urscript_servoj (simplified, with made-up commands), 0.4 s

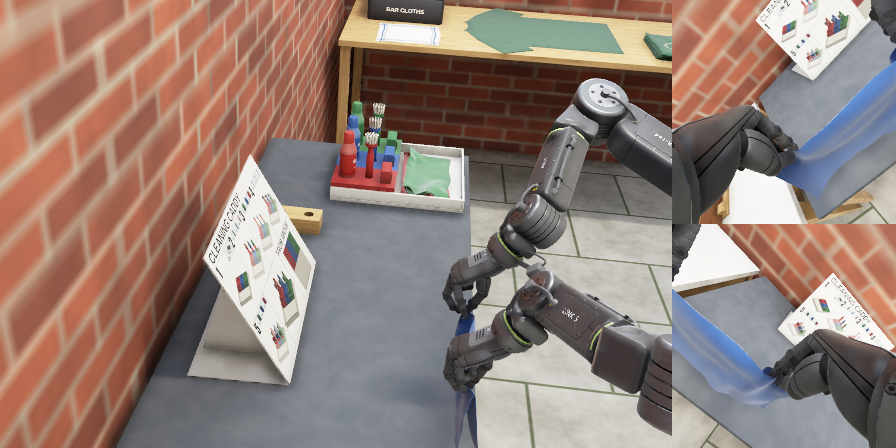R joints 116 36 -120 117 63 -61 86, 520 -96 197, 0 0 -100, 100 7 0, 0, tips 10 37 102, 21 39 104, 5 48 104, -9 36 47, -18 35 43. L joints 113 34 -116 115 63 -63 86, 521 85 192, -1 0 -100, -100 7 1, 0, tips 13 -34 103, 21 -41 105, 2 -41 103, -9 -36 47, -18 -35 43. Torso joints 761. Base. Camera 635 1030 996, 9 -86 -50, -99 -13 4
right: servoj([2.0258, 0.6325, -2.0910, 2.0388, 1.1059, -1.0583, 1.5069])
right: rq_move(255)
right: set_thumb([0.010, 0.037, 0.102])
right: set_index([0.021, 0.039, 0.104])
right: set_middle([0.005, 0.048, 0.104])
right: set_ring([-0.009, 0.036, 0.047])
right: set_little([-0.018, 0.035, 0.043])
left: servoj([1.9642, 0.5985, -2.0293, 2.0134, 1.0914, -1.1035, 1.5076])
left: rq_move(255)
left: set_thumb([0.013, -0.034, 0.103])
left: set_index([0.021, -0.041, 0.105])
left: set_middle([0.002, -0.041, 0.103])
left: set_ring([-0.009, -0.036, 0.047])
left: set_little([-0.018, -0.035, 0.043])
set_torso([0.761])
set_base([0.000, 0.000, 0.0000])

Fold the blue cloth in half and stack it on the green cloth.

right: servoj([2.0259, 0.6339, -2.0913, 2.0392, 1.1056, -1.0574, 1.5060])
right: set_thumb([0.016, 0.057, 0.091])
right: set_index([0.015, 0.027, 0.098])
right: set_middle([0.004, 0.037, 0.099])
left: servoj([1.9644, 0.5972, -2.0291, 2.0130, 1.0918, -1.1044, 1.5079])
left: set_thumb([0.016, -0.059, 0.090])
left: set_index([0.015, -0.025, 0.097])
left: set_middle([0.004, -0.033, 0.098])
set_base([0.000, -0.036, 0.0000])
